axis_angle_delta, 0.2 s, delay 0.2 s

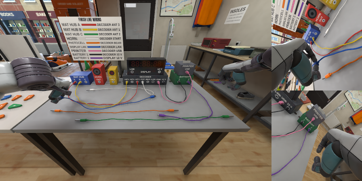R 699 -501 145, 10 -26 -96, 100 0 10, 5, tips 24 40 133, 26 77 136, 9 54 93. L 663 420 86, 4 49 -87, -99 -7 -8, 1, tips 23 -44 132, 27 -75 135, 9 -56 78. Base. Head 0 33. Camera 268 0 395, 84 0 -55, 0 -100 0

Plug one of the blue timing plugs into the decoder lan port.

right position: 0.0 0.0 0.0; thumb: 0.0 0.0 0.0; index: 0.0 0.0 0.0; middle: 0.0 0.0 0.0
left position: 3.9 -5.3 2.8; rotation: -0.02 0.01 -1.00 15.9; gripper: 0.0; thumb: 0.2 -1.2 -0.5; index: 0.2 1.3 -0.6; middle: 0.0 0.0 0.0
base: 0.0 0.0 0.0
